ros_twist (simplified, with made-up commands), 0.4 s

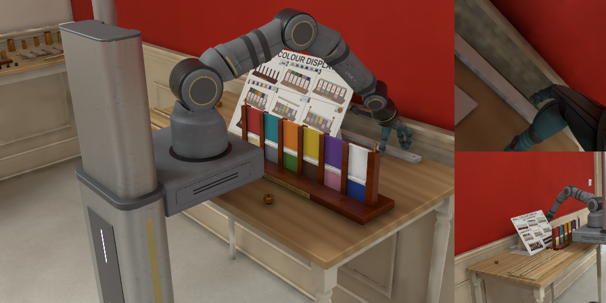R 629 -143 807, 0 0 -100, 100 -9 0, 81, tips 13 -10 103, 18 89 104, 4 89 105. Base. Camera -616 -974 1461, 56 72 -41, 78 -63 -5

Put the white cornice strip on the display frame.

twist: {linear: {x: 0.002, y: 0.001, z: -0.025}, angular: {x: 0.00, y: 0.00, z: 0.00}}
gripper: {position: 0.081}
thumb: {thumb_x: 0.000, thumb_y: 0.000, thumb_z: 0.000}
index: {index_x: 0.000, index_y: 0.000, index_z: 0.000}
middle: {middle_x: 0.000, middle_y: 0.000, middle_z: 0.000}
cmd_vel: {linear: {x: 0.000, y: 0.000}, angular: {z: 0.000}}
